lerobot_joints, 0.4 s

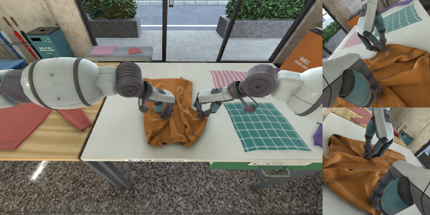R joints 113 69 -90 124 85 -46 -6, 607 -191 821, 1 1 -100, 49 87 1, 0, tips 20 55 152, 32 63 155, 7 63 153. L joints 115 45 -92 124 66 -53 25, 601 -11 823, -1 0 -100, -50 87 0, 0, tips 19 -56 151, 28 -66 154, 5 -60 154. Torso joints 326. Base. Head 0 48. Camera 244 0 1274, 67 0 -74, 0 -100 0
{"right_j1.pos": 113.4, "right_j2.pos": 69.3, "right_j3.pos": -90.0, "right_j4.pos": 124.5, "right_j5.pos": 85.2, "right_j6.pos": -46.5, "right_j7.pos": -6.5, "right_grip.pos": 0, "right_thumb_x.pos": 20.3, "right_thumb_y.pos": 54.5, "right_thumb_z.pos": 151.8, "right_index_x.pos": 31.8, "right_index_y.pos": 62.9, "right_index_z.pos": 154.7, "right_middle_x.pos": 6.6, "right_middle_y.pos": 62.9, "right_middle_z.pos": 152.7, "left_j1.pos": 115.2, "left_j2.pos": 45.3, "left_j3.pos": -91.6, "left_j4.pos": 124.5, "left_j5.pos": 66.2, "left_j6.pos": -52.6, "left_j7.pos": 24.6, "left_grip.pos": 0, "left_thumb_x.pos": 19.3, "left_thumb_y.pos": -55.7, "left_thumb_z.pos": 151.3, "left_index_x.pos": 28.2, "left_index_y.pos": -65.9, "left_index_z.pos": 154.3, "left_middle_x.pos": 5.3, "left_middle_y.pos": -60.3, "left_middle_z.pos": 153.5, "t1.pos": 325.8, "forward.pos": 0.0, "left.pos": 0.0, "turn_left.pos": 0.0, "pan.pos": 0.1, "tilt.pos": 48.0}

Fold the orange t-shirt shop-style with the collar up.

{"right_j1.pos": 113.0, "right_j2.pos": 70.6, "right_j3.pos": -89.9, "right_j4.pos": 124.5, "right_j5.pos": 86.1, "right_j6.pos": -46.4, "right_j7.pos": -8.1, "right_grip.pos": 0, "right_thumb_x.pos": 25.6, "right_thumb_y.pos": 82.7, "right_thumb_z.pos": 138.4, "right_index_x.pos": 28.1, "right_index_y.pos": 41.9, "right_index_z.pos": 144.8, "right_middle_x.pos": 6.9, "right_middle_y.pos": 56.5, "right_middle_z.pos": 149.5, "left_j1.pos": 114.8, "left_j2.pos": 47.4, "left_j3.pos": -91.6, "left_j4.pos": 125.3, "left_j5.pos": 66.9, "left_j6.pos": -52.2, "left_j7.pos": 23.1, "left_grip.pos": 0, "left_thumb_x.pos": 25.0, "left_thumb_y.pos": -82.6, "left_thumb_z.pos": 138.7, "left_index_x.pos": 28.6, "left_index_y.pos": -45.5, "left_index_z.pos": 145.3, "left_middle_x.pos": 6.5, "left_middle_y.pos": -52.0, "left_middle_z.pos": 149.1, "t1.pos": 325.7, "forward.pos": 0.0, "left.pos": 0.0, "turn_left.pos": 0.0, "pan.pos": 0.2, "tilt.pos": 48.0}
